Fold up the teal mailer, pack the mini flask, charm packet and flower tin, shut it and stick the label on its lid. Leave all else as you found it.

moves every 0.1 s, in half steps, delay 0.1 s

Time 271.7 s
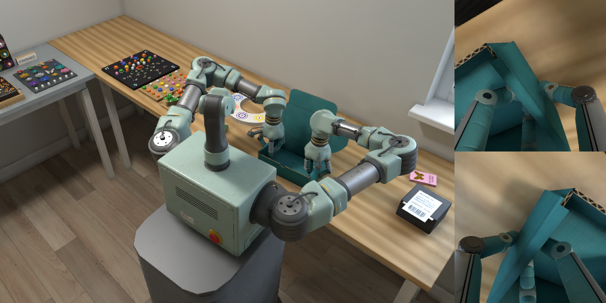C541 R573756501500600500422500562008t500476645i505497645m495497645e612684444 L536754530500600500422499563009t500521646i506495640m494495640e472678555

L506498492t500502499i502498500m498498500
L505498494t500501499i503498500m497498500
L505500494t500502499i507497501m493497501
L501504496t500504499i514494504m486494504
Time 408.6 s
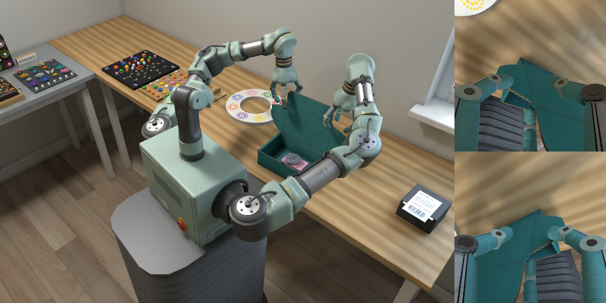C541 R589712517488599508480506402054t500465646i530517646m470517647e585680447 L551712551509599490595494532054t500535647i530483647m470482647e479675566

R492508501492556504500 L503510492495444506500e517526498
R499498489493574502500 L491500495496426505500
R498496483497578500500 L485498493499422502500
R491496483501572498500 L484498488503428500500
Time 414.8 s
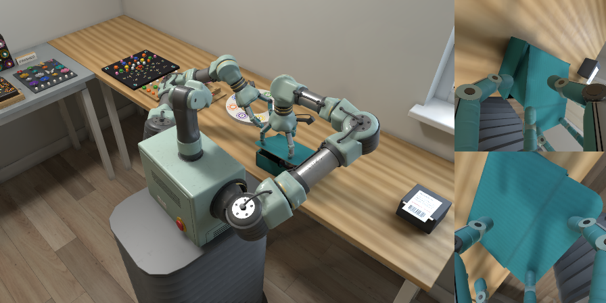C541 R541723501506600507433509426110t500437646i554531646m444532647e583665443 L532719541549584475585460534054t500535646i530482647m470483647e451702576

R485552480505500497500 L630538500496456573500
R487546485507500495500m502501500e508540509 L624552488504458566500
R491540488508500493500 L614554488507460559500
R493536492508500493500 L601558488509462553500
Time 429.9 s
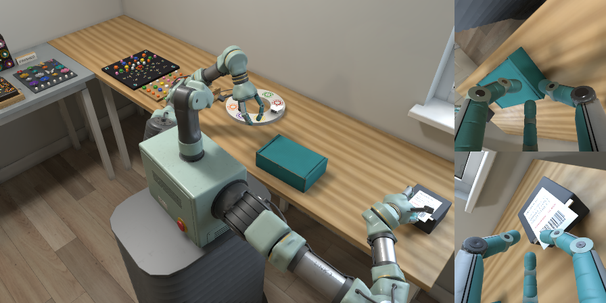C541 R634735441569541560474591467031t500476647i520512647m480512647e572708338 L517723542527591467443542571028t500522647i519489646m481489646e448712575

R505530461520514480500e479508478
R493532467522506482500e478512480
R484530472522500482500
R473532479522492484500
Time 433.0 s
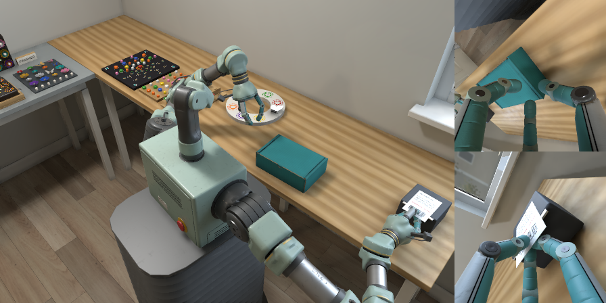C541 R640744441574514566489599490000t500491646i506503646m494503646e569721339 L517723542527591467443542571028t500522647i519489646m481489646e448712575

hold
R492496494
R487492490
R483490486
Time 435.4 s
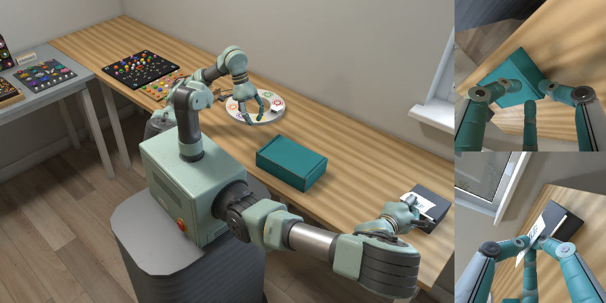C541 R627719429573526564481597483000t500492646i505503646m495503646e565657341 L517723542527591467443542571028t500522647i519489646m481489646e448712575

Re495554468
Re493552469
Re494552472
Re494550475
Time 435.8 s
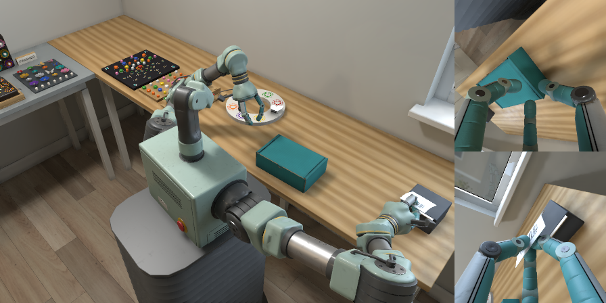C541 R627719429573526564481597483000t500492646i505503646m495503646e564666335 L517723542527591467443542571028t500522647i519489646m481489646e448712575

Re494548478
Re496546482
Re497544485
Re497540488
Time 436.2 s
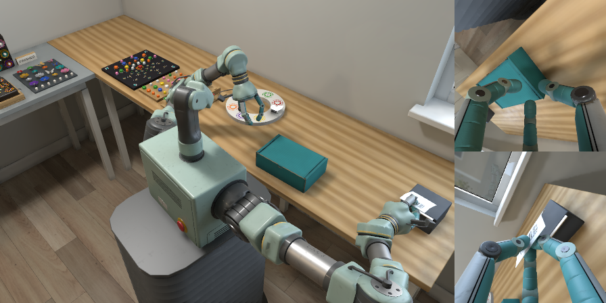C541 R627719429572526564481597483000t500492646i505503646m495503646e562674331 L517723542527591467443542571028t500522647i519489646m481489646e448712575

Re497538488
Re497538490
Re497536490
Re499534494
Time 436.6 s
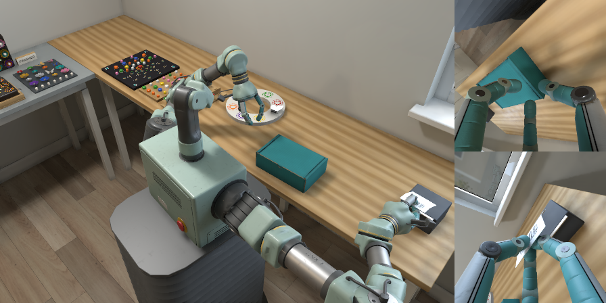C541 R627719429572526564481597483000t500492646i505503646m495503646e561681328 L517723542527591467443542571028t500522647i519489646m481489646e448712575

Re499530494
Re499528494
Re499528494
Re499526494
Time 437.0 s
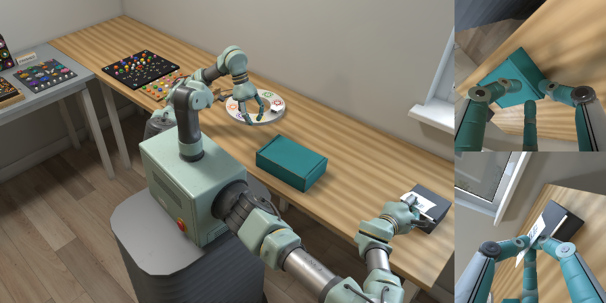C541 R627719429572526564481597483000t500492646i505503646m495503646e560685327 L517723542527591467443542571028t500522647i519489646m481489646e448712575

Re499524494
hold
Re503524500
hold
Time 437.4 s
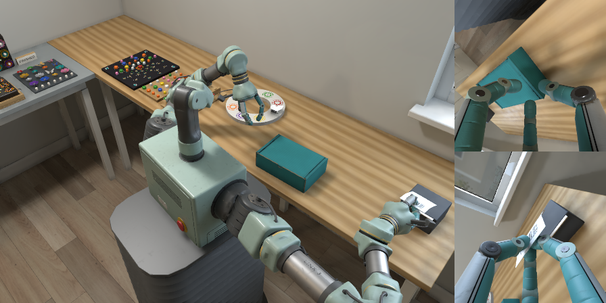C541 R627719429572526564481597483000t500492646i505503646m495503646e560689326 L517723542527591467443542571028t500522647i519489646m481489646e448712575

Re501524498
Re500522500 Le503500500
hold
Re500522500 Le500498500
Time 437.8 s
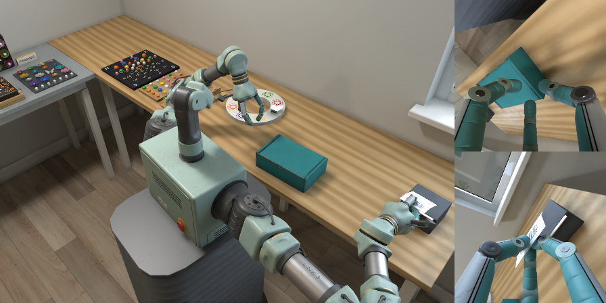C541 R627719429573526564481597483000t500492646i505503646m495503646e559692326 L517723542527591467443542571028t500522647i519489646m481489646e448712575

hold
Re500524500 Le500500500
hold
Re499522502
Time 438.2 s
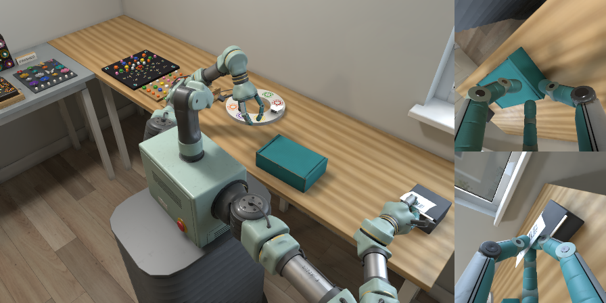C541 R627719429572526564481597483000t500492646i505503646m495503646e559695326 L517723542527591467443542571028t500522647i519489646m481489646e448712575

Re499522502
hold
R495498509505492504500e500518503 L507500495501506498500
R491502524513480513500 L520504485505512494500
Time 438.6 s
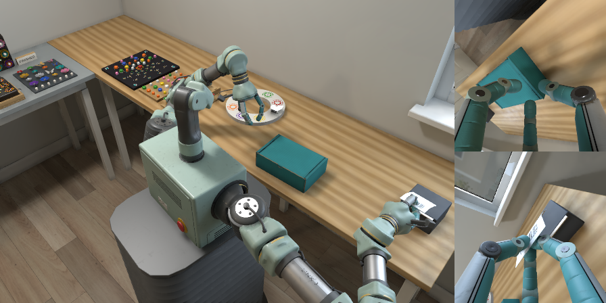C541 R627719429572526564481597483000t500492646i505503646m495503646e559699325 L517723542527591467443542571028t500522647i519489646m481489646e448712575

R487502543519470515500 L530510478507518491500
R480504558520462516500 L537510473510520490500
R470504573519456515500 L537510473510522490500
R461504586516450512500 L537510473511522489500
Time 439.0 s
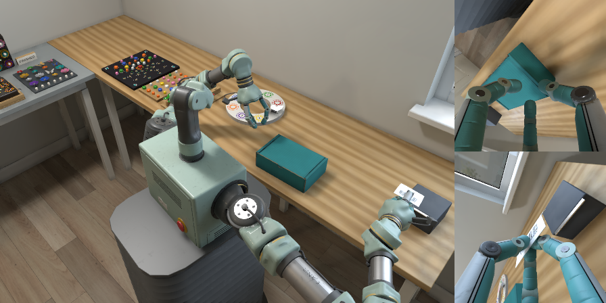C541 R623720439555524580474596489000t500492646i505503646m495503646e562699328 L524725537527591469454541579028t500522647i519489646m481489646e454713574

R459502582513456510500 L529508479509518489500
R466500562509466505500 L520506485506512492500
R474500543506478502500 L510504490504508495500
R478498531503484500500 L506502492502506497500
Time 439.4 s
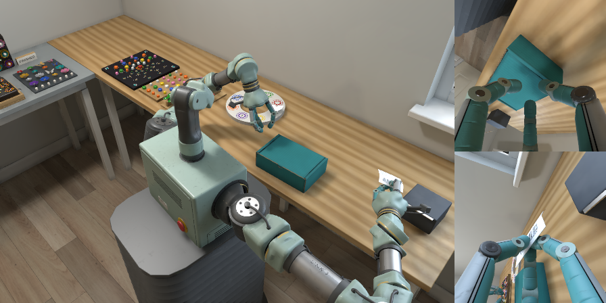C541 R617721451534520592472596489000t500492646i505503646m495503646e569697333 L528726535529591470464539584028t500522647i519489646m481489646e458714573

R478498531503484500500 L506500492502506497500
R481498531503484500500 L508500493
R482498529502484501500e527472527 L508502493502504497500e510500500
R483498528502484501500e526466528 L507502495502504497500e511506496
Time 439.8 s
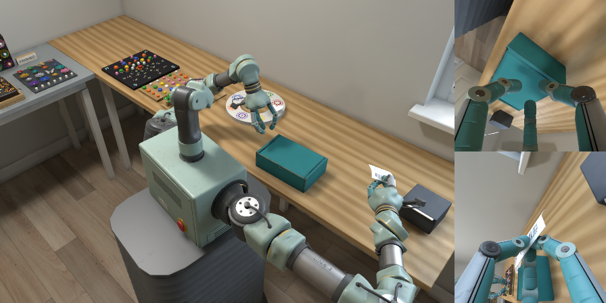C541 R614721456527519595474596489000t500492646i505503646m495503646e571696336 L530727533529591470467539586028t500522647i519489646m481489646e460714573

R470498545501476498500e539456544 L512504491504508495500
R447498580504458495500e562450574 L520506485505514494500
R424502610503442492500e578456604 L528508481506514492500
R404506628502432491500e584470627 L526508483
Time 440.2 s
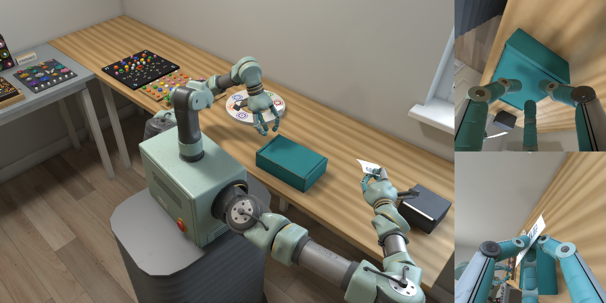C541 R606721468506516598478596485000t500492646i505503646m495503646e581689347 L533728531530591471474537589028t500522647i519489646m481489646e463715572

R390506630501428488500e580480644 L517504488
R381506626500428484500e570478651 L506500492
R375504618498426480500 L500498497500500500500
R372502611494426475500
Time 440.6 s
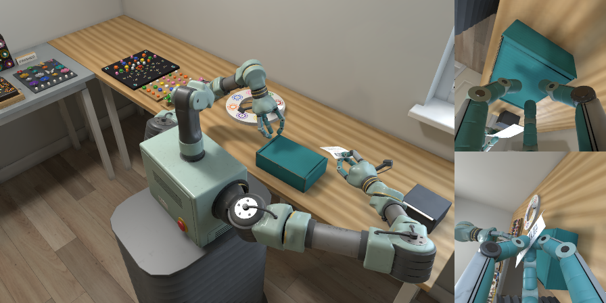C541 R589723488470517594492598480000t500492646i505503646m495503646e591686365 L536729529531591471476537590028t500522647i519489646m481489646e466715571

R370500601491426473500
R370500591489426469500e510436685
R391502567490440474500e496442654
R433498537494462482500e492462598
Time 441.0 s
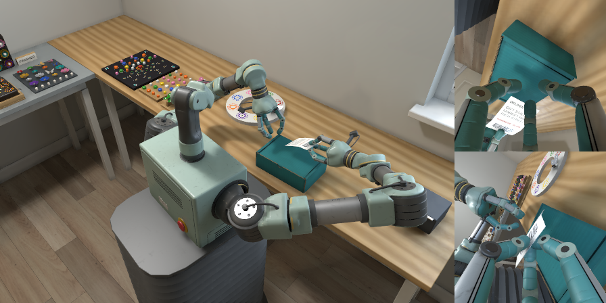C541 R563724506434531568521595477000t500492646i505503646m495503646e596674402 L536729530531591471476537590028t500522647i519489646m481489646e466715571

R473500512 L497498498
hold
hold
hold
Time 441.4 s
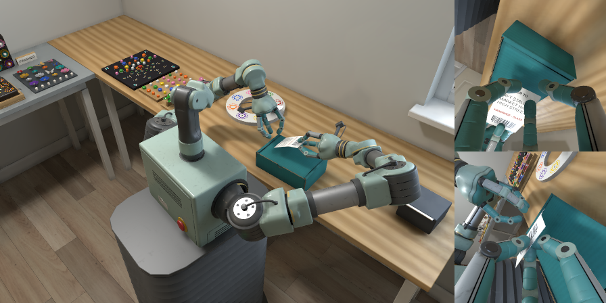C541 R560724507430534563526594477000t500492646i505503646m495503646e596672407 L536729529531591471476537590028t500522647i519489646m481489646e466715571

hold
L497498500
R500496500 L496498502
hold
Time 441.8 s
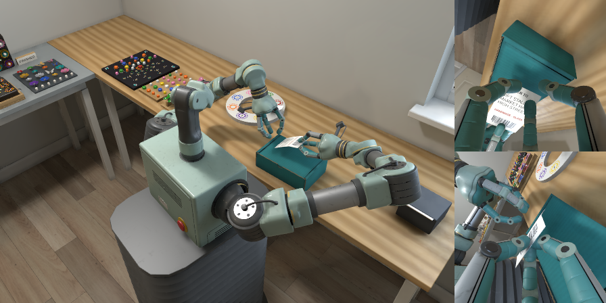C541 R560724507430534563525594477000t500492646i505503646m495503646e596673407 L536729530531591471476537590028t500522647i519489646m481489646e466715571

hold
hold
R497526500500496500500 L516506482511500511500
R498550503500494500500 L534516466521500524500
R500562500500494500500 L552524449531500535500
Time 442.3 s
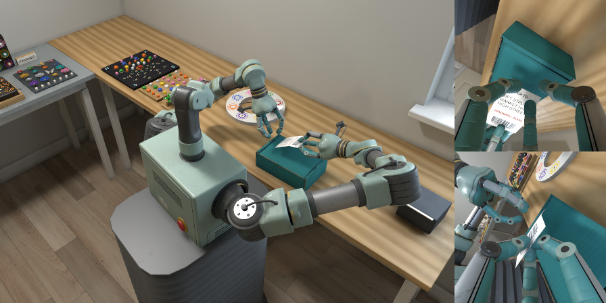C541 R560725508430534563526594477000t500492646i505503646m495503646e596673407 L536729530530591472475536590028t500522647i519489646m481489646e466715571

R508552493e509552507 L556528448534500537500
R507538488 L551532451534500534500
R506528489 L539534460531500532500e594436449
R502516494 L523538474521500522500
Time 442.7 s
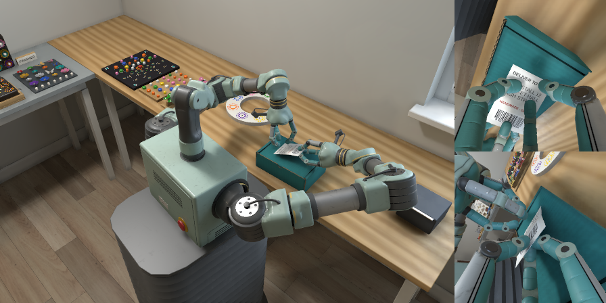C541 R561735507428534561526594478000t500492646i505503646m495503646e597681409 L545735522509599490470512595028t500522647i519489646m481489646e486703564

R500508497 L509538489511500511500
L501528498
hold
hold
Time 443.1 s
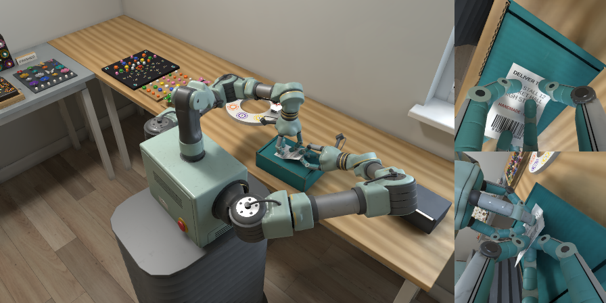C541 R562738506429534561526594478000t500492646i505503646m495503646e598683408 L548741519500600500470500595026t500522647i519489646m484491645e494699560

Lm496497502
Lm495497503
Rt500512493i485492490m514492490 Lt500501500m495496503
R497496500t500504498i495497497m505497497 Lm494495504
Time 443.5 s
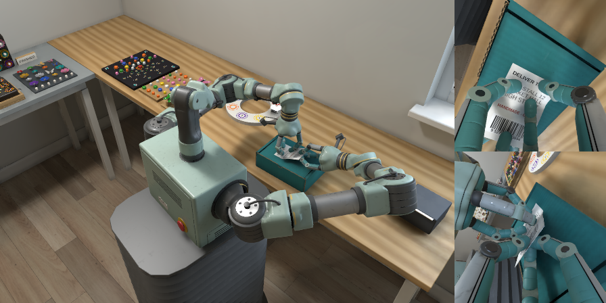C541 R562737506429534561526594478000t500492646i505503646m495503646e598683408 L548741519500600500470500595025t500521646i519489646m484491645e494699560

R498496499t500499500i501500500m499500500 Lm493495504
Rt500498500i502501500m499501500 Lt500501501m493494504
R502498497t500497500i503501500m498501500 Lm492494504
R514496485t500496500i504502500m497502500 Lm492493504
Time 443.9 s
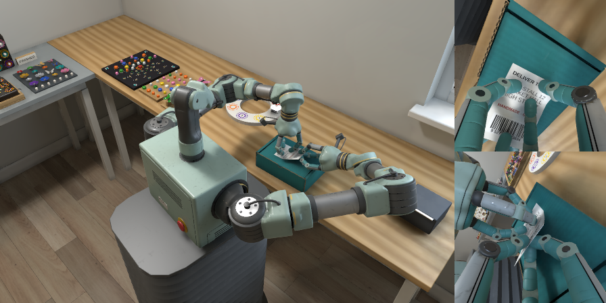C541 R562737506429534561526594478002t500489647i506504646m493504646e598683408 L548741519500600500470500595025t500522646i519489646m484491645e494699560

R528492474t500491500i511506500m491505500 Lm491493504
R543484458t500493500i512506500m489505500 Lt500502501m491494504
R554476448i511505500m490504500e501500453 L497504498
R556470445i504502500m493501499e501502453 L496494499
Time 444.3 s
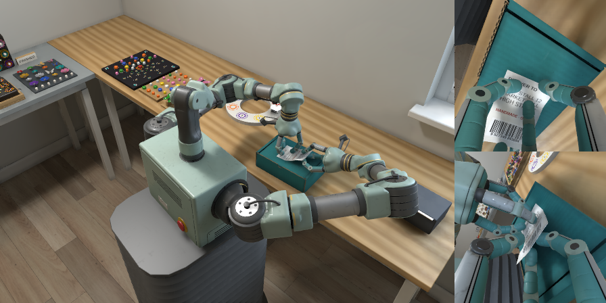C541 R566736502429534561526594478023t500481647i517510646m484512647e598683403 L548741519501600500470500595031t500522647i519489646m480483647e494699559

R552468449i499500500 L501484496t500499499m496502502
R543468458i497499500m501499500 L519480482m497503501
R542466459m503499500 L538482464m502504499
R551458451e497500465 L549492450m505504498
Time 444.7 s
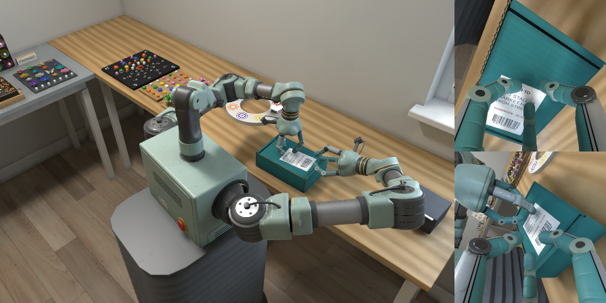C541 R576731493429534561526594478026t500480647i518511646m480511646e598682395 L550739517500600500470500595032t500522646i519489646m475485649e497697557

R561450441 L551502448m505503498
R561448441 L537514463
R554450448 L516522482
R530466468 L501520496
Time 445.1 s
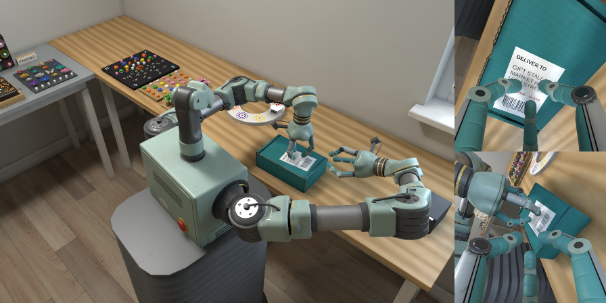C541 R585725485429534561526594478024t500480647i517510646m482510646e597681389 L558739510499600500470500595028t500522646i519489646m480489647e504697551

R511482486
R500494497
hold
Lm501500500
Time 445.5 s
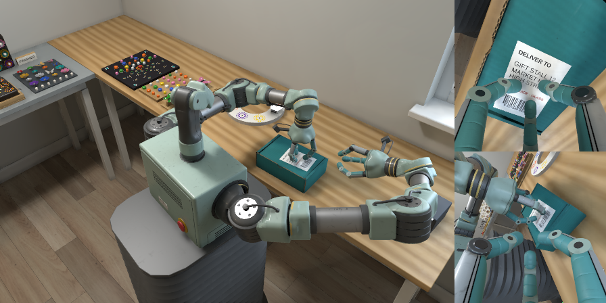C541 R589720481429534561526594478024t500480647i517510646m482510646e596680386 L559741509501600500470500595028t500521646i519489646m481489646e504698551

Lt500501501
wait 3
Lt500502501m500500501
R494498501
hold
Lt500502501
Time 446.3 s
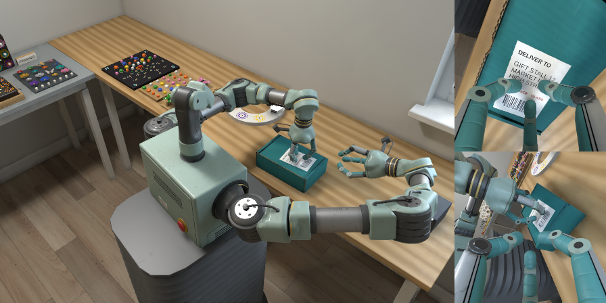C541 R589721481429534561526594478024t500480647i517510646m482510646e596680386 L559741509500600501470500595027t500521646i519489646m481489646e504698550

hold
hold
Rt500491500i507504500m493504500 L491460505t500512501i507496501m492494501
Rt500482500i515508500m485508500 L483418512t500523500i515491500m483489500
Rt500482500i516509500m484509500 L465394531497500498500i514492500m483490500
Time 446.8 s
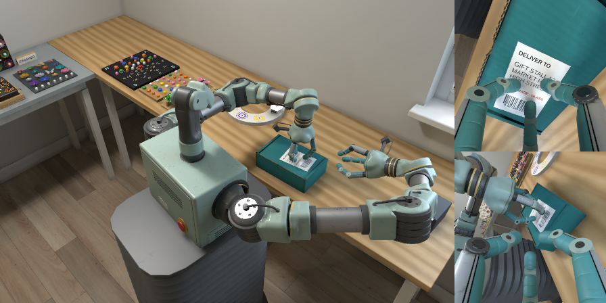C541 R589721481429534561526594478033t500475647i521512646m479512646e596680386 L558739509500600500470500595038t500529647i522487647m477486647e504698551

L442406548495500496500t500508499m491495499
L418432573492500491500t500499500
R496496502 L401448588487500487500m500501500
L395456595485500483500e368520584
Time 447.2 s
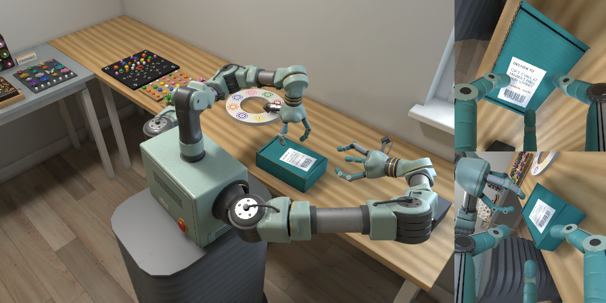C541 R589721481429534561526594478063t500460647i534520646m466520646e596680386 L549723518503600497470504595065t500541647i534480647m465479646e496687558

L392458596484500485500
L392458596484500485500
L394460593485500486500
L410466579488500486500
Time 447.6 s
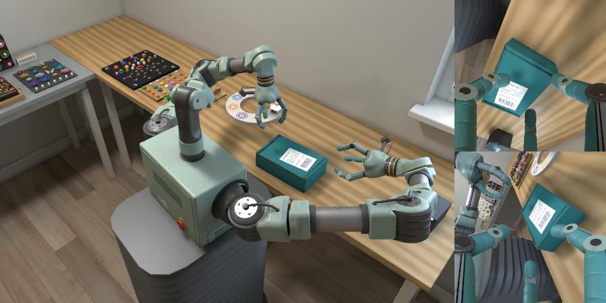C541 R589721481429534561526594478064t500460647i535520646m465520646e596680386 L531716535513598487471516594064t500540647i534480647m465480647e472690571

L430474560492500491500
L460484535494500495500
hold
L496496502
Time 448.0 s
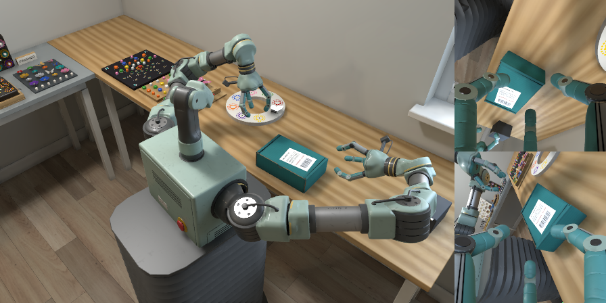C541 R589721481429534561526594478064t500460647i535520646m465520646e596680386 L520712545519597482472523593064t500540647i534480647m465480647e453691576

hold
hold
hold
hold
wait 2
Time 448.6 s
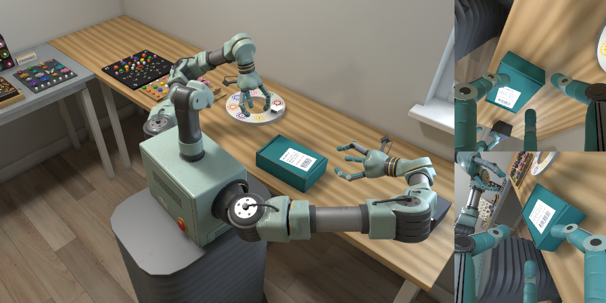C541 R589721481429534561526594478064t500460647i535520646m465520646e596680386 L520712545519597482472523593064t500540647i534480647m465480647e452691576

hold
R497496498 L531516471506500505500t500491500i493504500m508504500
L562532440511500511500t500488500i490506500m511506500
L591546414518502516500t500487500i490506500m511506500
L596548410516500518500i490506500m510506500
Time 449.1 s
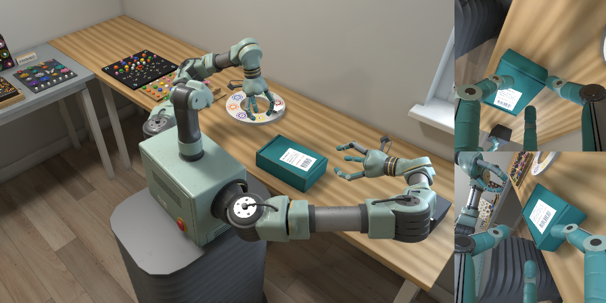C541 R589720481429534561526594478064t500460647i535520646m465520646e596680386 L528717537513598487471516594043t500528647i526485647m474485647e465691574

L593552410516500518500t500493498i492504497m508505497
L588556414515500517500t500496500i498501500m503501500
L581564419515500514500t500495498i495503498m506503498
L575572427513500510500t500489495i486508493m515508493e607534431
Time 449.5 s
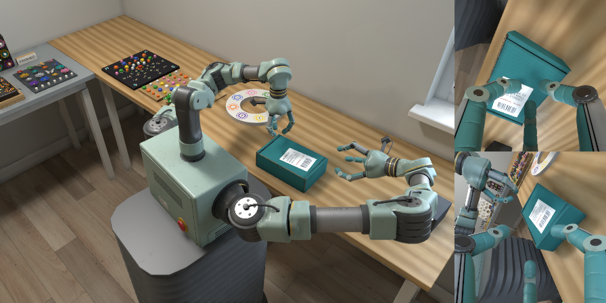C541 R589721481429534561526594478064t500460647i535520646m465520646e596680386 L542725524504600496470505595029t500522646i520488646m481489646e483690566

R497498500 L561568441508500506500t500499500i499501500m501501500e580542443
L546556455t500495499i495503498m505503498
L524532476t500506503i507496504m492495504
L509514489
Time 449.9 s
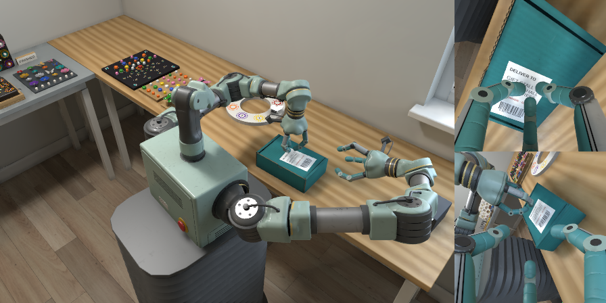C541 R589721481429534561526594478064t500460647i535520646m465520646e596680386 L553737514499600500470500595015t500517645i513492643m487493644e500696555

hold
L497500500
L497512500
L497526500
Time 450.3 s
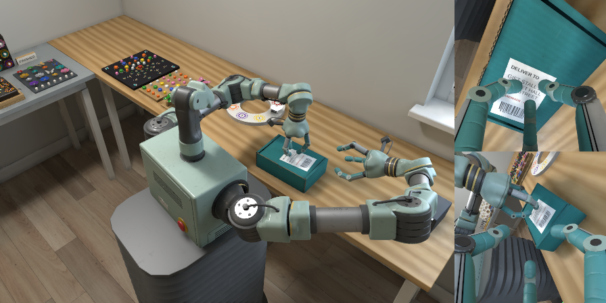C541 R589721481429534561526594478064t500460647i535520646m465520646e596680386 L554738514500600500470500595027t500522646i518489646m482489646e500697555

L497526500
L496512499
L496492499
L501480496m499500501
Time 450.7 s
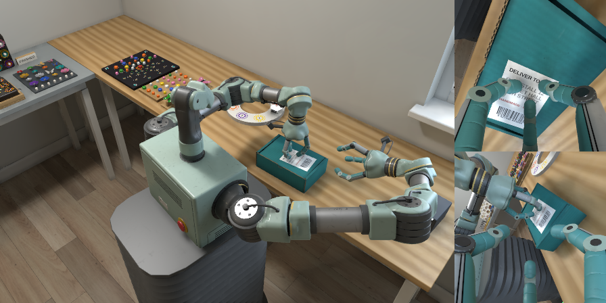C541 R589721481429534561526594478064t500460647i535520646m465520646e596680386 L554741513500600500470500595027t500521646i518489646m482489646e500699555

L518476481t500501501
L537480463e540472465
L551492448e551480451
L552502449e551488448
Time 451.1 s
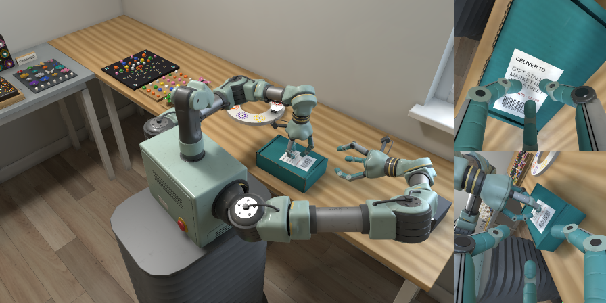C541 R589721481429534561526594478064t500460647i535520646m465520646e596680386 L558738510499600500470500595028t500522647i519489646m481489647e503697552

L536516464
L516522482
L502518497
L496508502
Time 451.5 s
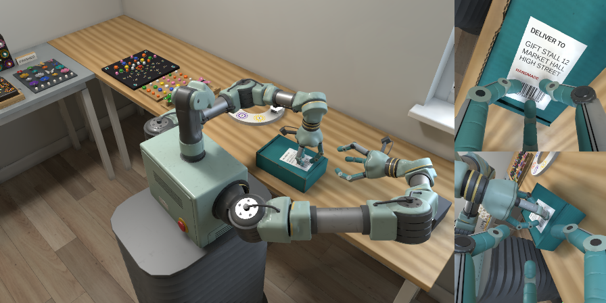C541 R589721481429534561526594478064t500460647i535520646m465520646e596680386 L564741504499600500470500595028t500522647i519489646m481489647e509696545

L496506502
hold
hold
Lm500501500
hold
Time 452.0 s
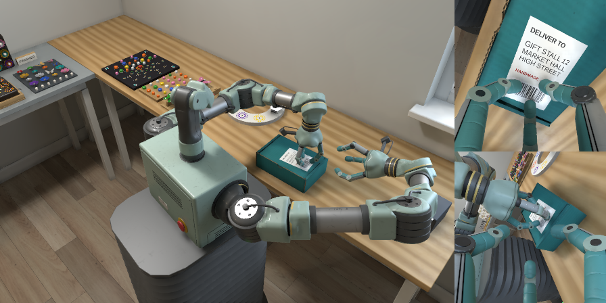C541 R589721481429534561526594478064t500460647i535520646m465520646e596680386 L564741504500600500470500595028t500522647i519489646m481489647e509696545

L496498502t500504500i504498501m496499500
L489458507t500514500i512493501m487494500
L480414515t500523499i515491500m480489499
L456392539497500498500t500516500i512493500m486492500
L429406561497500495500t500505500m495496500
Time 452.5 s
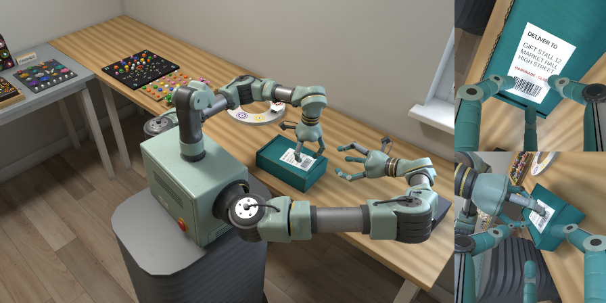C541 R589721481428534561526594478064t500460647i535520646m465520646e596680386 L562730506500600500470500595063t500542646i532481647m465480646e507688548

L402434586492500491500
L389450599487500487500t500498500
L382458606484500485500
L381460607484500485500
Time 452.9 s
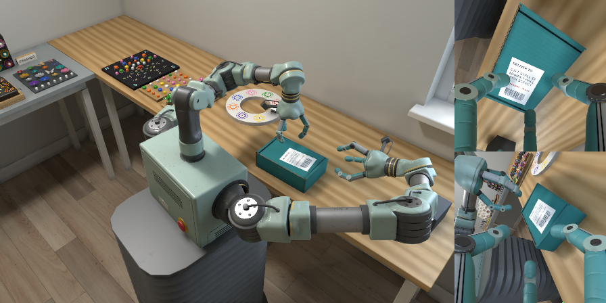C541 R589721481429534561526594478064t500460647i535520646m465520646e596680386 L547721520506600495470507595065t500541647i534480647m465479646e493686560

L381460607484500485500e345520572
L384460602485500486500
L401466588487500487500
L424474568492500491500
